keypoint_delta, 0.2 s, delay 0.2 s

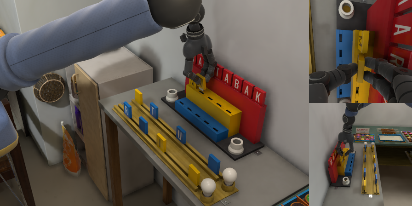R 171 672 1210, 17 98 10, 83 -20 52, 7, tips 0 -15 176, 15 15 178, -15 14 178. Camera 841, 0 54 84, 100 0 0

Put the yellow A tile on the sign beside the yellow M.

R499508500507498503495501495t500508497i500493497m500493497
